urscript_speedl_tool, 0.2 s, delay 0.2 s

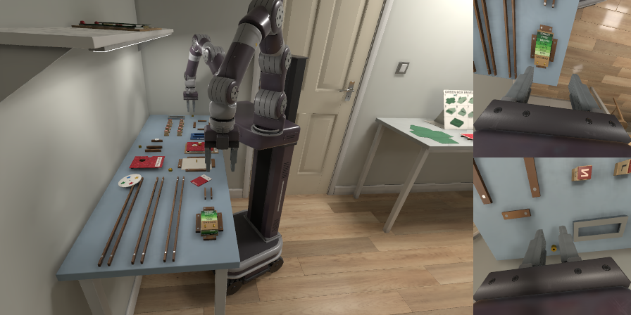R -285 511 1595, 0 100 -2, -98 0 -18, 26. L -27 365 611, -1 100 0, 99 1 12, 62. Base. Camera 586, 3 48 88, 100 -6 0

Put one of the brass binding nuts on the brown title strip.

speedl(in_tool([-0.084, -0.020, 0.023, 0.01, -0.01, 0.07]), a=5) # right
rq_move(184) # right
speedl(in_tool([0.000, 0.000, 0.000, 0.00, 0.00, 0.00]), a=5) # left
rq_move(85) # left
set_base([0.000, 0.000, 0.00])
